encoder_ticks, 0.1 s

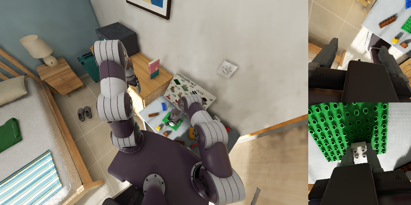R joints -34 69 24 75 -1 11 48, 386 30 30, 0 -1 -100, -23 -97 1, 31. L joints 32 17 29 93 0 40 -32, 390 395 325, 0 0 -100, 0 -100 0, 94. Torso joints 816. Base. Camera 5 32 937, 48 23 -85, 43 -90 0
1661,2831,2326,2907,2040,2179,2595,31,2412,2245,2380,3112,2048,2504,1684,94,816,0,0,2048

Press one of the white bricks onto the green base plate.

1662,2835,2325,2904,2040,2178,2594,20,2411,2245,2380,3111,2048,2504,1685,94,816,0,0,2048
